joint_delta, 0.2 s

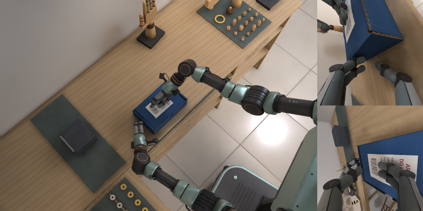R joints 46 -2 45 43 -75 105, 697 -54 103, 25 69 -68, -21 -65 -73, 35, tips 0 -27 145, 12 26 146, -12 26 147. L joints 36 -2 45 54 -53 -69, 711 67 39, 51 -66 -55, -41 37 -83, 21, tips 0 20 146, 12 -18 146, -12 -19 146. Torso joints 736. Base. Camera 395 375 1402, 21 -31 -93, -84 -54 -1

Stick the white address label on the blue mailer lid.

R518483446503530487508t500499500i500512502m500505501 L504500492502501497499t500500500i500499500m500501500 B500500500
